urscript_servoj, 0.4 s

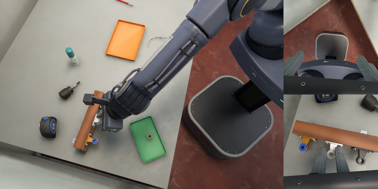R joints -6 63 -17 59 -36 38 58, 721 -276 87, 41 -29 -86, -58 -82 0, 17. L joints -45 18 -7 85 -13 90 40, 375 44 390, 0 0 -100, 0 -100 0, 110. Torso joints 536. Camera 731 -62 743, -24 -29 -93, -79 61 2
servoj([-0.1124, 1.1038, -0.2887, 1.0219, -0.6254, 0.6571, 1.0056]) # right
rq_move(215) # right
servoj([-0.7926, 0.3068, -0.1287, 1.4899, -0.2349, 1.5679, 0.6921]) # left
rq_move(0) # left
set_torso([0.536])

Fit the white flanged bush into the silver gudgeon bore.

servoj([-0.1117, 1.1099, -0.2910, 1.0211, -0.6259, 0.6522, 1.0091]) # right
rq_move(221) # right
